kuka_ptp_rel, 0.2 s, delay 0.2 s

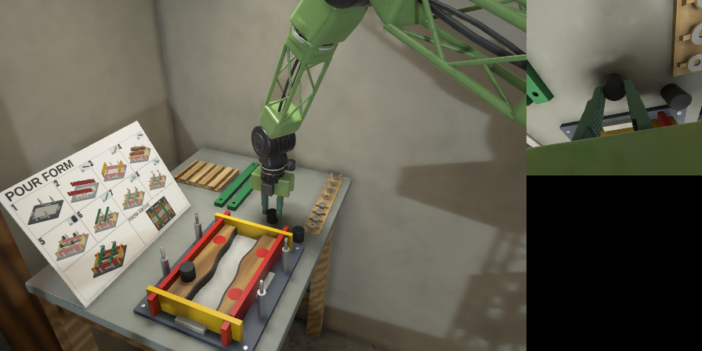R joints 7 64 90 0 26 57, 941 -103 25, 0 0 -100, -90 -44 0, 32. Torso joints 862. Base. Camera 308 463 663, 66 -55 -51, -65 -76 0

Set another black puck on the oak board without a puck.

PTP_REL {A1 -0.92, A2 -3.01, A3 2.98, A4 -0.01, A5 0.02, A6 0.92}
GRIP(0.2)
